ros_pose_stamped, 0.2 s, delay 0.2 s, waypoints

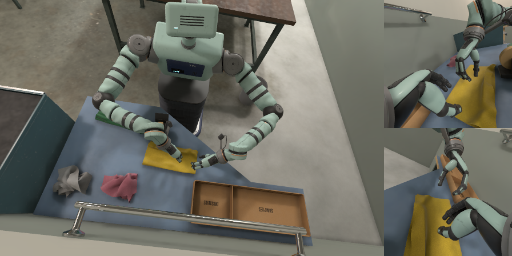R 563 22 55, -11 9 -99, 62 78 1, 16, tips 12 25 104, 17 54 105, 3 54 105. L 581 123 74, -19 -48 -85, -75 64 -19, 41, tips 13 -13 105, 18 -66 106, 3 -66 106. Base. Camera 810 31 875, -44 5 -90, -11 99 11
right_pose: {position: {x: 0.5626, y: 0.0219, z: 0.0548}, orientation: {x: -0.328, y: -0.942, z: -0.027, w: 0.066}}
right_gripper: {position: 0.0157}
right_thumb: {thumb_x: 0.0124, thumb_y: 0.0253, thumb_z: 0.1044}
right_index: {index_x: 0.0175, index_y: 0.0535, index_z: 0.1053}
right_middle: {middle_x: 0.0032, middle_y: 0.0537, middle_z: 0.1052}
left_pose: {position: {x: 0.5813, y: 0.1230, z: 0.0744}, orientation: {x: 0.383, y: -0.884, z: 0.190, w: 0.192}}
left_gripper: {position: 0.0413}
left_thumb: {thumb_x: 0.0126, thumb_y: -0.0125, thumb_z: 0.1045}
left_index: {index_x: 0.0178, index_y: -0.0664, index_z: 0.1055}
left_middle: {middle_x: 0.0035, middle_y: -0.0664, middle_z: 0.1055}
base: {forward: 0.0000, left: 0.0000, turn_left: 0.000}

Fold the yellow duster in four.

right_pose: {position: {x: 0.5542, y: 0.0155, z: 0.0549}, orientation: {x: -0.243, y: -0.969, z: -0.018, w: 0.044}}
right_gripper: {position: 0.0232}
right_thumb: {thumb_x: 0.0124, thumb_y: 0.0213, thumb_z: 0.1044}
right_index: {index_x: 0.0175, index_y: 0.0575, index_z: 0.1053}
right_middle: {middle_x: 0.0032, middle_y: 0.0572, middle_z: 0.1052}
left_pose: {position: {x: 0.5932, y: 0.1024, z: 0.0734}, orientation: {x: 0.284, y: -0.937, z: 0.141, w: 0.150}}
left_gripper: {position: 0.0396}
left_thumb: {thumb_x: 0.0127, thumb_y: -0.0139, thumb_z: 0.1043}
left_index: {index_x: 0.0178, index_y: -0.0660, index_z: 0.1055}
left_middle: {middle_x: 0.0035, middle_y: -0.0663, middle_z: 0.1055}
base: {forward: 0.0005, left: 0.0008, turn_left: 0.000}
